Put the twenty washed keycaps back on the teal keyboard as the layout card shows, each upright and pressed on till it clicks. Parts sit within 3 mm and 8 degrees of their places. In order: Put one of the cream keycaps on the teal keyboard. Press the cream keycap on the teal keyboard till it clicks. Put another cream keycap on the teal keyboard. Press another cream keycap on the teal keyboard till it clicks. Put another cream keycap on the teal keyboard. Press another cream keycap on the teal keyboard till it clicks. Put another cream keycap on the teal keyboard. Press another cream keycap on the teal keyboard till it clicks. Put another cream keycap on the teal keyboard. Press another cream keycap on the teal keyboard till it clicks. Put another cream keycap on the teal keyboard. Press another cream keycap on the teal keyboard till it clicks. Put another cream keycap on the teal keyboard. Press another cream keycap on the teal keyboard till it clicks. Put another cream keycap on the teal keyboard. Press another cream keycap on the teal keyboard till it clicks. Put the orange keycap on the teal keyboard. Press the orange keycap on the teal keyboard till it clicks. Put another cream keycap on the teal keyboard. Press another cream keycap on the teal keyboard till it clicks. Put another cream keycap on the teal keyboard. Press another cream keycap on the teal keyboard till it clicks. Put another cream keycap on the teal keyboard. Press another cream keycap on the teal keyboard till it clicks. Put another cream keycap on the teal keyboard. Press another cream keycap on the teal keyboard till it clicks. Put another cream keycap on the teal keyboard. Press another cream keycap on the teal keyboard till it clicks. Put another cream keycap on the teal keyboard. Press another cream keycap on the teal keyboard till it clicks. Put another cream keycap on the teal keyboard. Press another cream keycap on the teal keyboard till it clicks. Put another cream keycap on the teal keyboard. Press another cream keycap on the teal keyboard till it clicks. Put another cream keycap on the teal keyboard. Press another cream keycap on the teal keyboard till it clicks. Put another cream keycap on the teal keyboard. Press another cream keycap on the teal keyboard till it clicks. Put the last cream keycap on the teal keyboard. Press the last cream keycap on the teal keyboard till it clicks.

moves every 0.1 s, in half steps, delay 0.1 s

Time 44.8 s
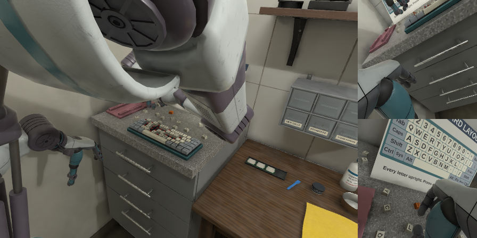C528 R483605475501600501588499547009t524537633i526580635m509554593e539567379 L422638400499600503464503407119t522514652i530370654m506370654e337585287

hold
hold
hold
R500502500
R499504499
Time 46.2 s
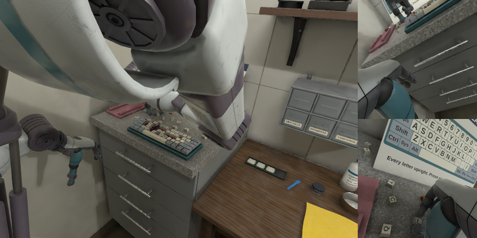C528 R483615475501600501588499547003t524541633i527575635m509554593e537571377 L422638400499600503464503407119t522514652i530370654m506370654e337585287

Rt500498500i500499500
Ri500500499m500500499
Rm500500498
hold
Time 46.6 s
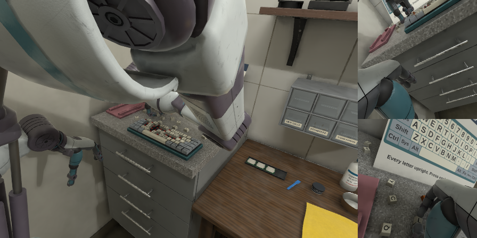C528 R483616475501600501588499548004t524540633i527574635m509554592e537571376 L422638400499600503464503407119t522514652i530370654m506370654e337585287

Rt500501500i500499501m500500498
hold
Ri500499500
hold
R500490500
R500468500e508486510
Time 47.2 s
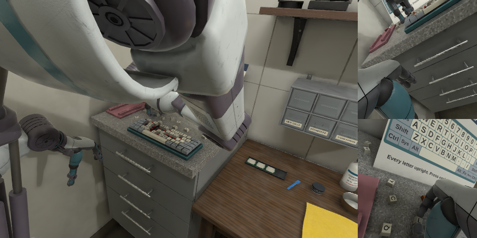C528 R483615474501600501588499548004t524540633i527574635m509554590e537571376 L422638400499600503464502407119t522514652i530370654m506370654e337585287

R506450487500498500500t500501499e523482505
R515444460499492501500e542488487
R526458429499486501500e563498460
R539478403500482500500t500501500e582506436
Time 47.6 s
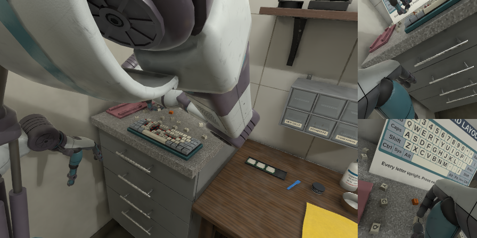C528 R486604466500600502585499552003t524540633i527574635m509554590e546568373 L422638400499600503464503407119t522514652i530370654m506370654e337585287

R544496386499480499500e589508419
R545504382497478500500e589504411
R544498386497478500500e589494408
R541502383497478500500e586490405
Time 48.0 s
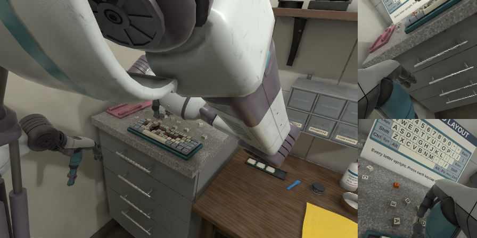C528 R495603442501600502575498566003t524540633i527574635m509554590e566569354 L422638400499600503464503407119t522514652i530370654m506370654e337585287

R541502389497480500500e579484407
R538502402497482500500e569480412
R530504422497486500500e554478428
R520510445497490500500
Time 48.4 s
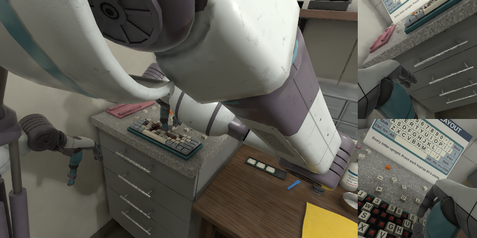C528 R503604420501600502566498575003t524540633i527574635m509554590e581565336 L422638400499600503464503407119t522514652i530370654m506370654e337585287

R510510468499494501500
R502506489
hold
R500500503497500500500
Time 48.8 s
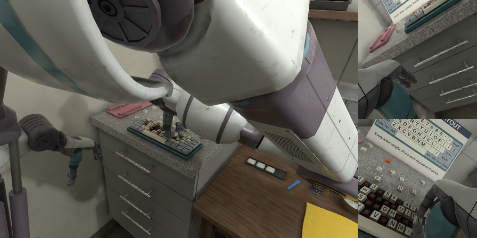C528 R504605416500600502564499577003t524540633i527574635m509554590e583564331 L422638400499600503464503407119t522514652i530370654m506370654e337585287

hold
R500500500
hold
R500502500
R500510500501498499500
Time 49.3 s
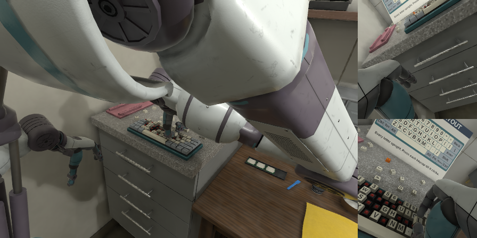C528 R504605416500600501564499577003t524540633i527574635m509554590e583564332 L422638400499600503464503407119t522514652i530370654m506370654e337585287

R500518500t500499500i500501500
R501516499501498501500
R500508500t500498500i500501500
R500504500t500498500i500502500
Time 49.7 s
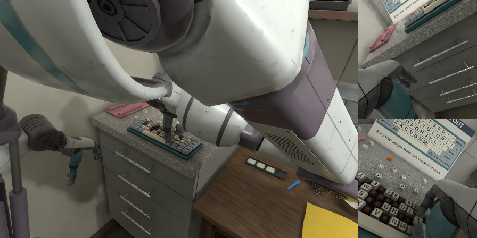C528 R504608416500600502563499578005t524539633i527574635m509554590e583564330 L422638400499600503464503407119t522514652i530370654m506370654e337585287

Rt500497500i499504500
Rt500498500
Ri499504501
Ri499503501
Ri499503501
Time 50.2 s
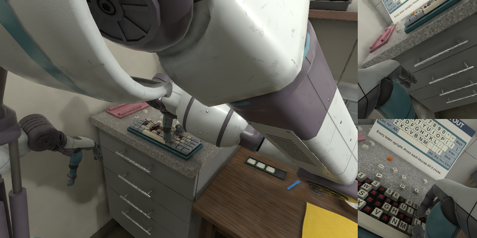C528 R504608416500600502563499578009t524537633i526578634m509554590e583564330 L422638400499600503464503407119t522514652i530370654m506370654e337585287

R499500499
R495494490493500505500
R491488483486500509500i499502501
R488490481485500511500
R488498481486500509500t500501500i500499500m500500502
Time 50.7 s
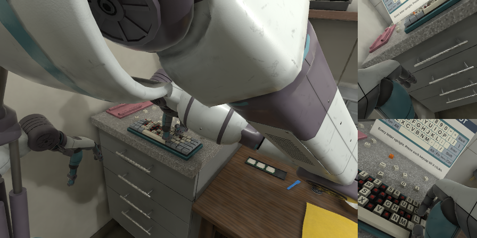C528 R502607413495600494562508578010t524536633i526580636m509554590e583564330 L422638400499600503464503407119t522514652i530370654m506370654e337585287

R494506489492500506500
R498512496m500500502
R501514499e503498500
R501518499
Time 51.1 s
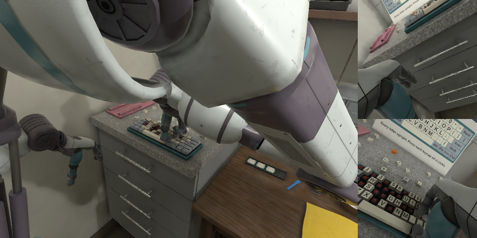C528 R501608412492599491562512577008t524537633i526578634m509554592e584564329 L422638400499600503464503407119t522514652i530370654m506370654e337585287

R499516499
hold
Ri499502503
Ri499502504
R497510497i499503504
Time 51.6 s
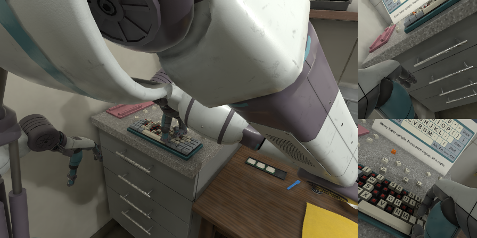C528 R502608412492599492562511577008t524538633i527578633m509554592e584564329 L422638400499600503464502407119t522514652i530370654m506370654e337585287

R498496496
R503480500i499503504
R529470516499504499500
R557470533504508496500i500499499
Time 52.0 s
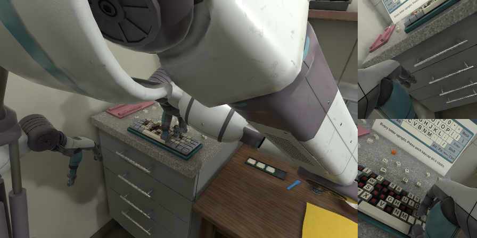C528 R504604413492599491563512577009t524538633i525581638m509554592e585563330 L422638400499600503464503407119t522514652i530370654m506370654e337585287

R587484547507510493500e532460486
R608496557508514491500m500500501e536458478
R605504557510514492500i500499499e529466477
R590512549508512494500e520480481
